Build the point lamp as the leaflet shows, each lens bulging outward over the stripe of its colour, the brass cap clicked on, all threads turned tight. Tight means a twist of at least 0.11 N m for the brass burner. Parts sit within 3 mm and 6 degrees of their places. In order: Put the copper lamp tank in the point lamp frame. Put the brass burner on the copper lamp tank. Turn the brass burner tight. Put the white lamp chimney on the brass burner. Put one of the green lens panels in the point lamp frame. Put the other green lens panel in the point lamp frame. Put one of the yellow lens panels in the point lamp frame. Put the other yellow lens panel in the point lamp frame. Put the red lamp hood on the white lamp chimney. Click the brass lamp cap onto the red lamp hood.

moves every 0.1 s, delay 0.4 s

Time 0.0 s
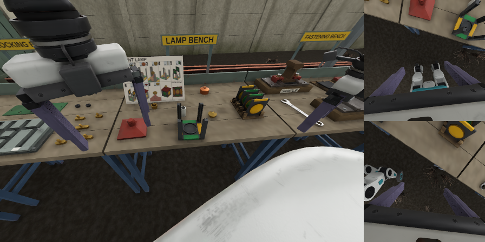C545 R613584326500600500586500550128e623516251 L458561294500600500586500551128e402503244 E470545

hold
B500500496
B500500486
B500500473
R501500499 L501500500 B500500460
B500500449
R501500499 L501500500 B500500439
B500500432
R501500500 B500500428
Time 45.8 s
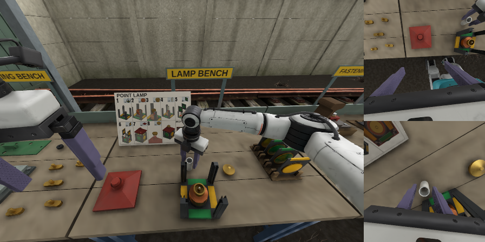C538 R504632332500600500583500444050e574557306 L437565279500600500599500515128e372517247 E491537

hold
hold
hold
hold
R500493500
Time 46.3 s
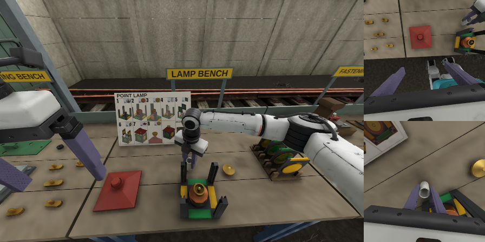C538 R504634332500600500583500444031e574558306 L437565279500600500599500515128e372517247 E491537

R500483500
R500469500
R500456500
R500447500e502472502
R500445500
R500448499
R500454497
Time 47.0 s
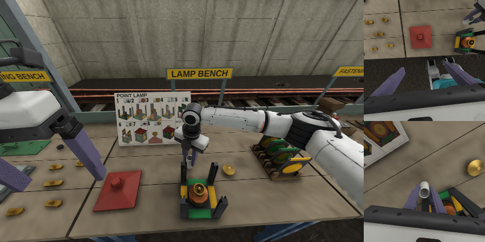C538 R504628332500600500583500444031e575555306 L437565279500600500599500515128e372517247 E491537

R503465488
R506477476
R509488461
R512497451e519498494
R512503449e520498493
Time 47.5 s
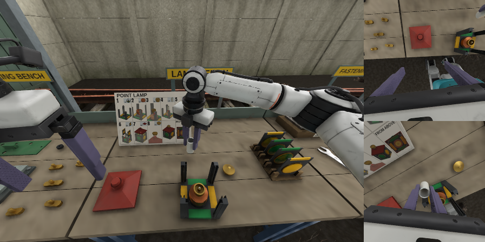C538 R504598332500600500583500444031e574541307 L437565279500600500599500515128e372517247 E491537

R511506452
R508506465
R504504479
R502503490
R500501497
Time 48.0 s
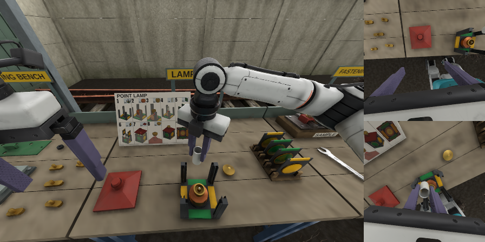C538 R509592311500600501583501444031e583538304 L437565279500600500599500515128e372517247 E491537

hold
hold
R500506500
R500515500
R499528500
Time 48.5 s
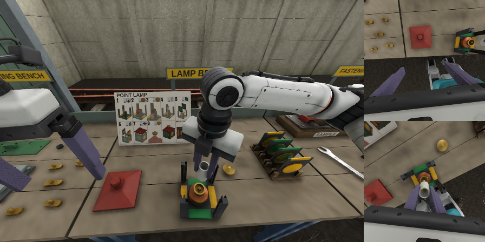C538 R512593300500600500583500444031e586538303 L437564279500600500599500515128e372516247 E491537

R498537499
R499535499
R500527500
R500519500
R500513500
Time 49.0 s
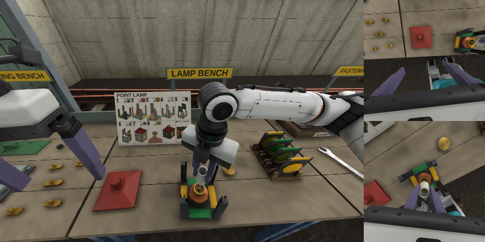C538 R511602300500600500583500444031e586542303 L437564279500600500599500515128e372516247 E491537

R500510500
R500508500
R500505500
hold
hold
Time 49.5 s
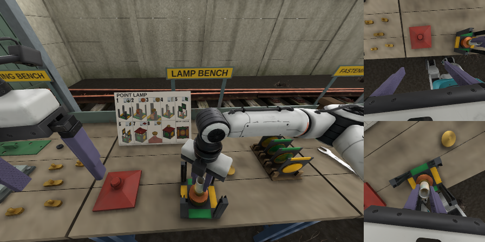C538 R511614300500600500583500444031e586549303 L437564279500600500599500515128e372516247 E491537

R500500500500500500515
hold
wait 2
R500499500
R500492500
R500483500
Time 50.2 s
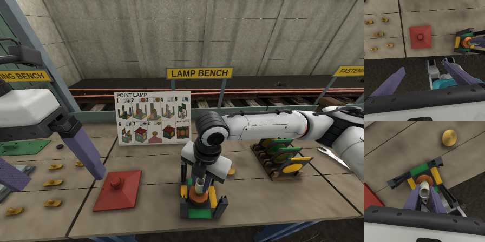C538 R511616300500600500583500444032e586551303 L437564279500600500599500515128e372516247 E491537

R500472500
R502465501500501500480
R510467505500503500500e509481496
R521473510500505500500e521483490
R535481517500509500500
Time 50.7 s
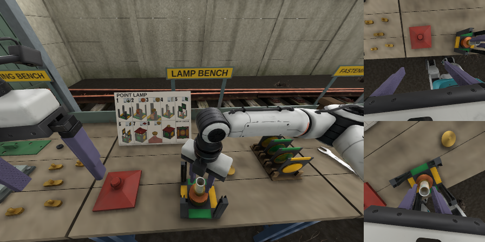C538 R511612300500600500583500444046e586549303 L437564279500600500599500515128e372516247 E491537

R547488522500512500500
R552493525500514500500
R554497525501514500500
R554501525501514500500
R553503526500514500500
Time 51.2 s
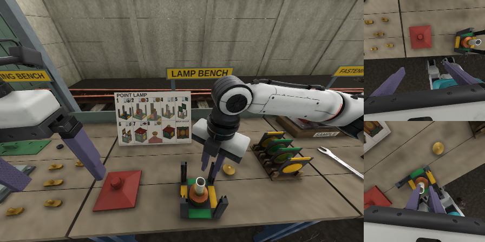C538 R520597304499600500578501437026e595541299 L437564279500600500599500515128e372517247 E491537

R553504526500514499500
R553504526501514499500e519499475
R553505525501514499500
R553505525501514500500
R554507525501514500500
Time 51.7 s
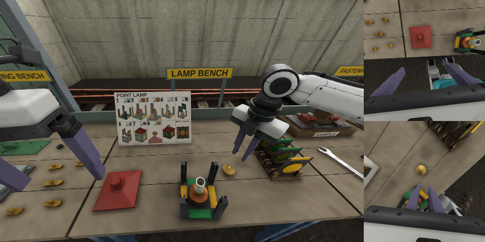C538 R550595318498600501559502419026e615543282 L437564279500600500599500515128e372517247 E491537

R554506526501514499500
R553506526501514499500
R552506525501514499500
R548506524501513499500
R542505522502512499500
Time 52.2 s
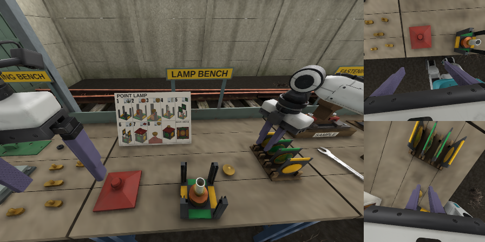C538 R579599332498600502535502406026e623544270 L437565279500600500599500515128e372517247 E491537

R530503516501508499500
R518502510501505499500
R508501505
hold
hold
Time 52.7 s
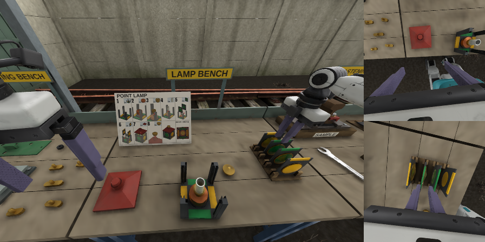C538 R605602344499600502512503401026e623545270 L437565279500600500599500515128e372517247 E491537

hold
hold
hold
R499499501e500496501
hold
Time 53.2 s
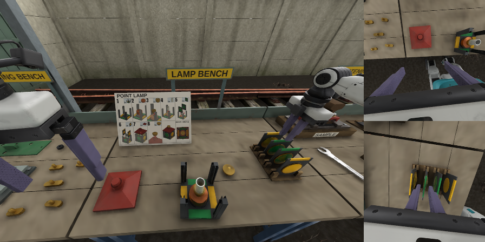C538 R612603347500600504506504400026e623545271 L437565279500600500599500515128e372517247 E491537

hold
hold
hold
R500504500
R500509500
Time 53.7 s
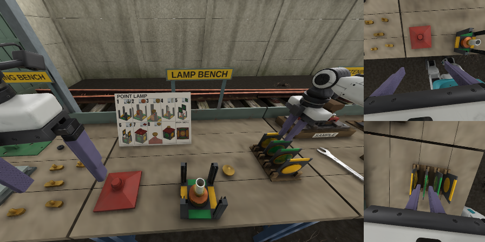C538 R612603348500600504506504400026e622545271 L437566279500600500599500515128e372517247 E491537

R500516499
R500520500
R500517500
R500511500500500500474
R500506500
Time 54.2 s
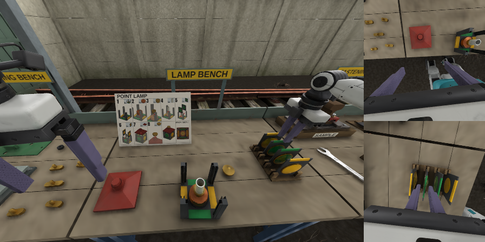C538 R612606348500600504506504400026e623546271 L437566279500600500599500515128e372517247 E491537

R500503500
hold
hold
hold
hold
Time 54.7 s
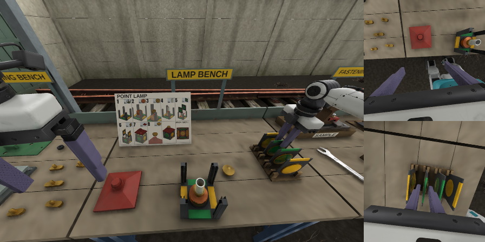C538 R612613347500600504506504400026e623548271 L437566279500600500599500515128e372517247 E491537

hold
R500491500
R500482500
R498472500500499500500
R495465499500496500500
R486464496500488500500
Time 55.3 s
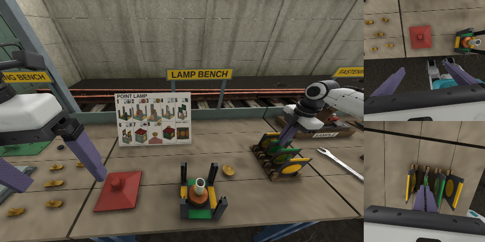C538 R612613347500600504505504400004e623548271 L437566279500600500599500515128e372517247 E491537

R476467492500479500500
R465470489500470500500
R457473486499462500500e496491504
R453477484499459500500
R452481484499458500500
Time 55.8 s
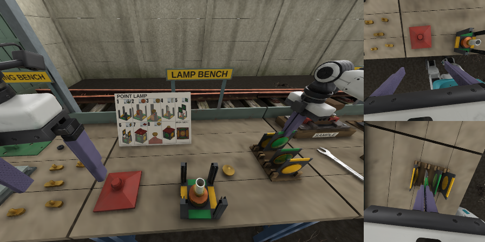C538 R609598347500600504514504401004e622545271 L437566279500600500599500515128e372517247 E491537

R451484484499457500500
R451487484499457500500
R451488485500457500500
R451489485500457500500e485490517
R452490484500457499500e484486517
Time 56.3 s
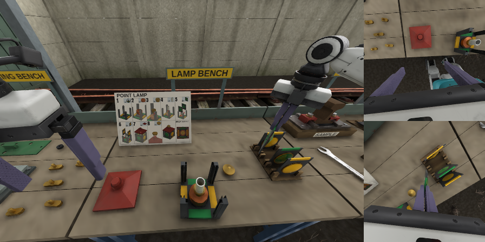C538 R586583339498600502575503434004e620540274 L437565279500600500599500515128e372517247 E491537

R452491484500458499500e482483517
R452493484499458500500e479481517
R452494485499457500500e477486518
R452494485500457500500e474484518
R452495485501457500500e472487518
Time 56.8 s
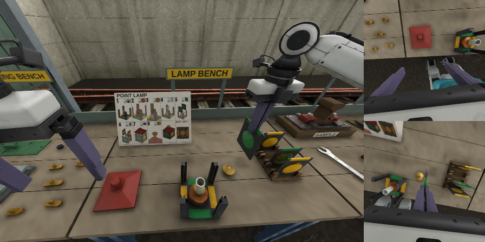C538 R556577329499600501598501519004e613536284 L437565279500600500599500515128e372517247 E491537

R453497485501458500500e470491518
R454498486500460500500
R461499488500466500500
R470500490500473501500
R480501493500482501500
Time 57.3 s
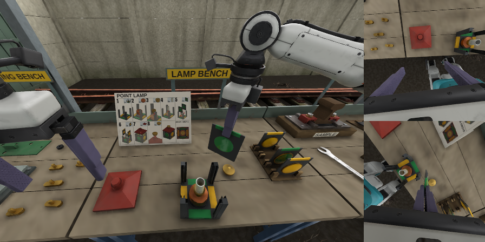C538 R532574322500600500560500580004e599527294 L437565279500600500599500515128e372517247 E491537

R488501496500490500500
R494500499500495500500
hold
hold
hold
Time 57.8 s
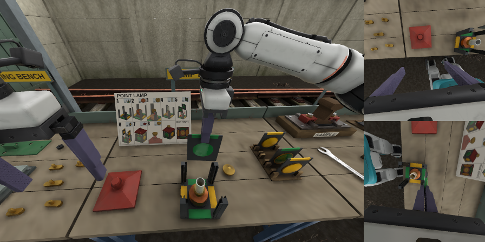C538 R512574315500600500504500600004e584526301 L437565279500600500599500515128e372517247 E491537

hold
R501505500
R502511500500501501500
R502513500
R501514500
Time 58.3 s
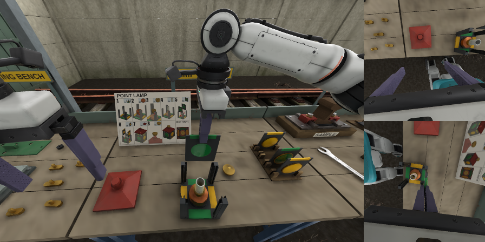C538 R512574315500600500501500600004e583526302 L437565279500600500599500515128e372517247 E491537

R500519500
R500527500e502510501
R500537500e503514501
R500544500e504518501
R500544500
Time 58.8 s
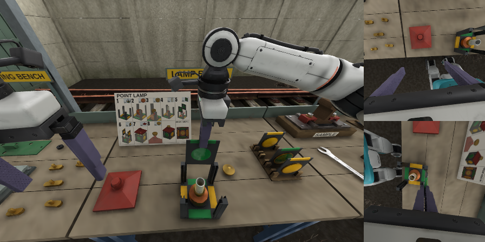C538 R512581316499600500502500600004e585529302 L437565279500600500599500515128e372517247 E491537

R500539500
R500529500
R500519500
R500512500
R500508499
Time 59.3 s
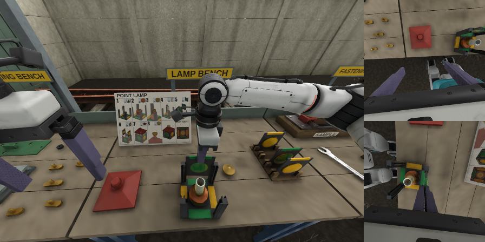C538 R512602316499600500502500600004e586538303 L437565279500600500599500515128e372517247 E491537

R500504500
R500501500
hold
hold
R500501500500500500517
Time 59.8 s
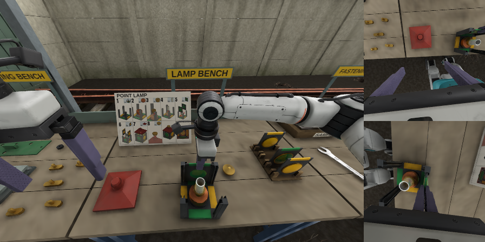C538 R512611315499600500502500600004e587543303 L437565279500600500599500515128e372517247 E491537

hold
hold
hold
hold
hold
R500495500
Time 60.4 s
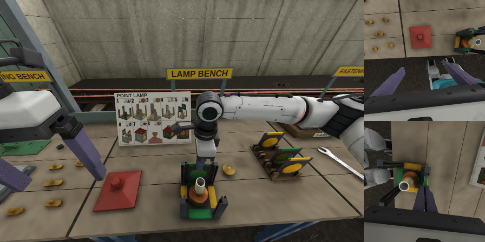C538 R512611315500600500502500600004e586543303 L437565279500600500599500515128e372517247 E491537

R500487500
R503478501500500500506
R508472502
R522472504500499500500
R541478508501499500500
R554486511501499500500e544496473
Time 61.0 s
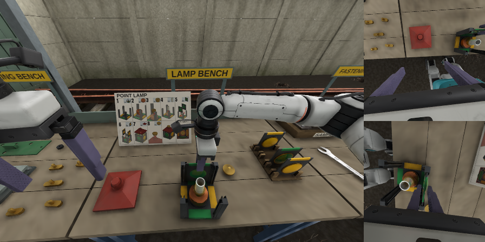C538 R512609315500600500502500600021e586542303 L437565279500600500599500515128e372517247 E491537

R560492511500499500500e544497468
R561497511500499499500
R562500512500499499500
R562502513501499499500
R562504512501498499500
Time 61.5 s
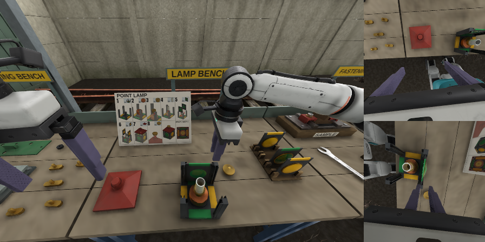C538 R529596319499600501501499600027e600538295 L437565279500600500599500515128e372517247 E491537

R562505512
R562506512501499499500
R562507512501499499500
R561507512
R559508512501499499500
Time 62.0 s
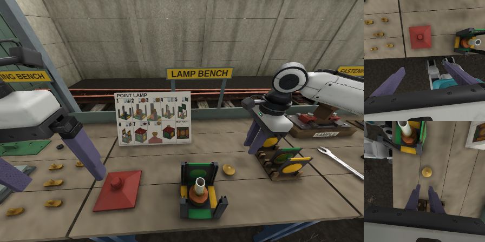C538 R559596325499600502498498600027e619541276 L437565279500600500599500515128e372517247 E491537

R557508512501498499500
R548507510
R532505507
R517503504
hold
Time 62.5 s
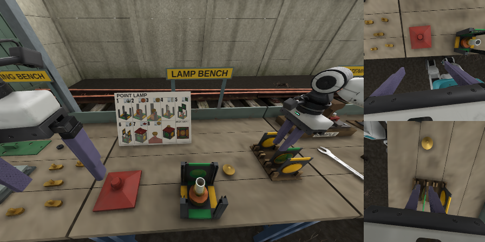C538 R593600331499600503497497600027e627543262 L437565279500600500599500515128e372517247 E491537

hold
hold
R500500500
R500502500
R500506500
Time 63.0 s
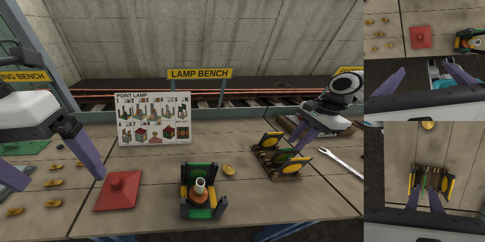C538 R612602335500600503495497600027e628544260 L437565279500600500599500515128e372517247 E491537

R500512500
R500518500
R499519500e502500498
R499514500e502499498
R500508500501500500474e502500499
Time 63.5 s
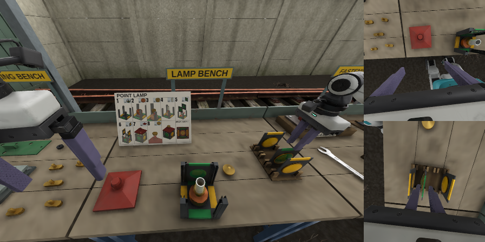C538 R612603335500600503495497600027e628544260 L437565279500600500599500515128e372517247 E491537

R500504500e501501499
Re501500500
hold
hold
hold
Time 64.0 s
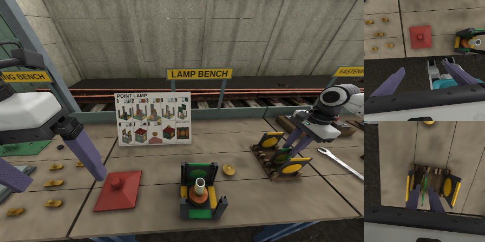C538 R612612335500600504495496600027e628545259 L437565279500600500599500515128e372517247 E491537

hold
hold
R501492500
R500482500
R498466500
R495452498
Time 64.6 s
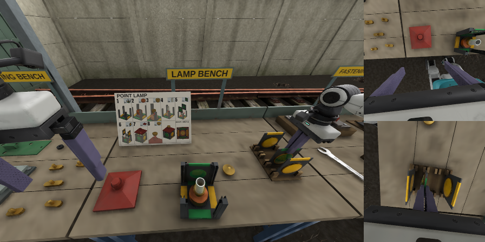C538 R612612335500600504495496600004e628545259 L437565279500600500599500515128e372517247 E491537

R488446494
R478447489499500500500
R467454484
R459463479e496490507
R453472476499501500500e496489507
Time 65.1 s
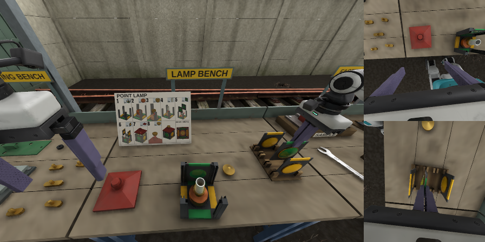C538 R611598334500600504495496600004e628543259 L437565279500600500599500515128e372517247 E491537

R449479474
R447486474499501501500
R446490473
R445494472498501501500
R444497472
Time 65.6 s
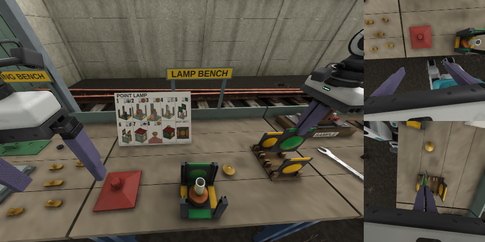C538 R593575325501600504496496600004e626538263 L437565279500600500599500515128e372517247 E491537

R444500473499501501500e483486523
R444502472499501501500
R444503472
R444505472498501501500
R444506472e464484531
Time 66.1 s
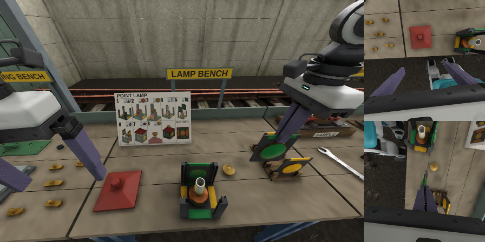C538 R567570312501600503497498600004e621534272 L437565279500600500599500515128e372517247 E491537

R445506472499501501500e459482529
R447506473499501501500e457482526
R452506475e457485522
R464505482498501501500e466490515
R477503489
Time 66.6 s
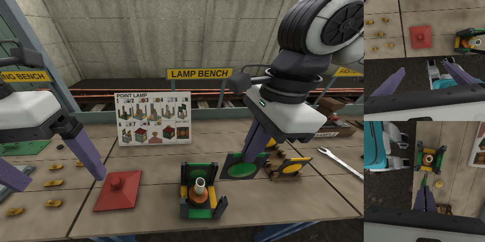C538 R534572295501600502499498600004e605525288 L437565279500600500599500515128e372517247 E491537

R489501494
hold
R499499499500500501500
hold
R500501500
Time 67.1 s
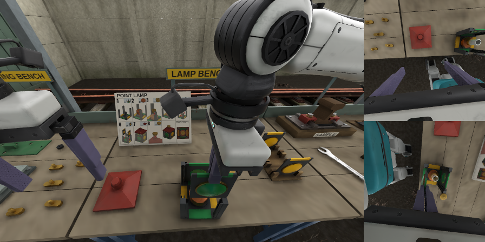C538 R514574285501600500500500600004e585518298 L437565279500600500599500515128e372517247 E491537

R499505501
R498509501
R498512500
R499515500
R500521500
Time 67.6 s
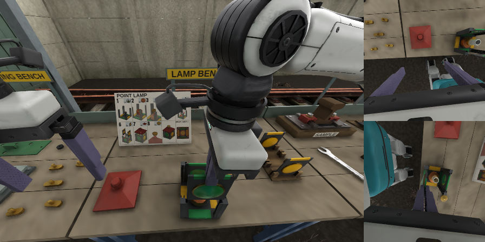C538 R512574284500600500501500600004e585518298 L437565279500600500599500515128e372517247 E491537

R500528500
R499537500
R500543500
R500543500e500520505
R500538500e500518504
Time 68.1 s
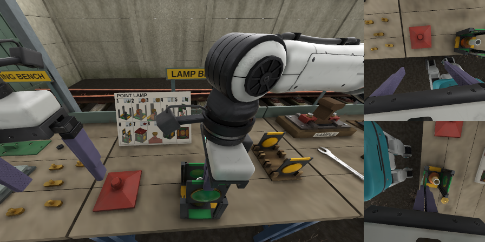C538 R511582284500600500501500600004e584522300 L437565279500600500599500515128e372517247 E491537

R500528500e499514503
R500518499
R500511500
R500508500
R500504500
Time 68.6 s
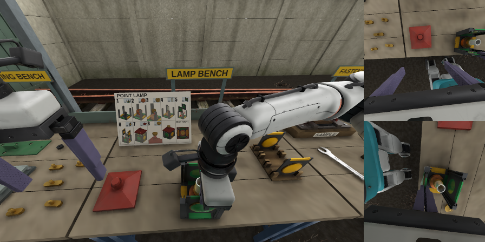C538 R511604284500600500501500600004e584533303 L437565279500600500599500515128e372517247 E491537

R500501500
hold
hold
R500501500500500500517
hold
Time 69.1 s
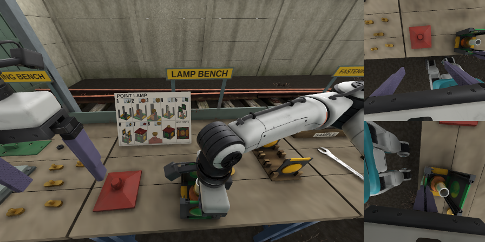C538 R511611284500600500501500600004e583537304 L437565279500600500599500515128e372517247 E491537

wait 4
R500495500
R500488500
R502480502500500500506
R506473505
R517472513
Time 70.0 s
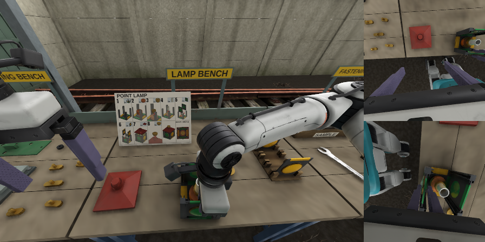C538 R511611284500600500501500600021e583537304 L437565279500600500599500515128e372517247 E491537

R531478523
R542486531500499500500
R547492536
R549496537501499499500e541506468
R549499537
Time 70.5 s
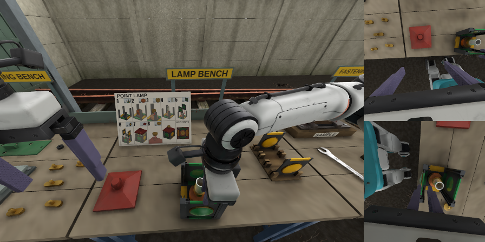C538 R515600287500600500501500600024e589532301 L437565279500600500599500515128e372517247 E491537

R549501537501499499500
R549503538
R549504538501499499500
R549505537
R549505537502499499500
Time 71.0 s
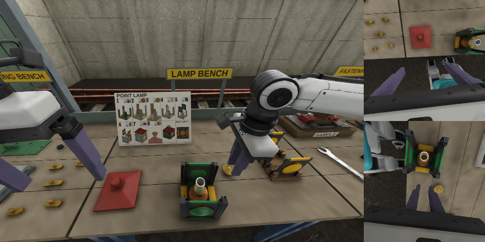C538 R540595306499600501499499600027e612535284 L437565279500600500599500515128e372517247 E491537

R548506538e506502491
R548506538e502501497
R548506538501499499500e500500500
R548507538
R548507538502499499500
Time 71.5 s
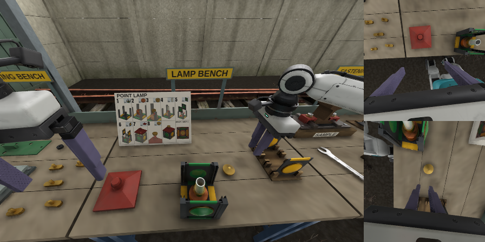C538 R564597324499600501498499600027e621539274 L437565279500600500599500515128e372517247 E491537

R547506538502499499500
R545505536
R536505530501499499500
R524503521
R513502512
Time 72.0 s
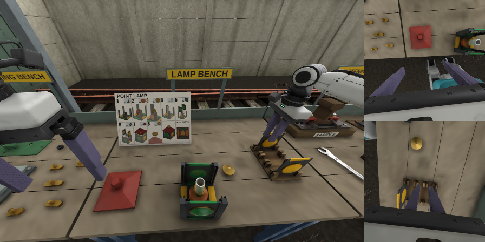C538 R594601346499600502496498600027e620540275 L437565279500600500599500515128e372517247 E491537

R505501506
hold
hold
hold
R499504500
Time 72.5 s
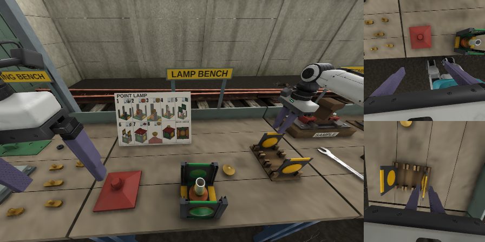C538 R611603359499600502495497600027e614541283 L437565279500600500599500515128e372517247 E491537

R499508500
R500515501
R500520501
R500518500e501502499 Le501500500
R500511500501500500474
